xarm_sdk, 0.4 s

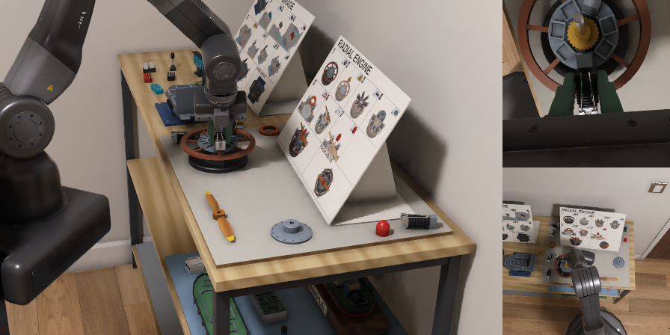R 443 -246 95, 31 17 -93, 46 -89 0, 25. Base. Camera -1056 -923 836, 83 33 -44, 38 -93 1
arm.set_servo_cartesian([442.6, -246.2, 95.0, -179.9, -20.8, 27.4])
arm.set_gripper_position(190)
base.move(0.0, 0.0, 0.0)

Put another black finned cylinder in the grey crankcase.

arm.set_servo_cartesian([443.3, -245.4, 88.1, -180.5, -20.5, 27.6])
arm.set_gripper_position(129)
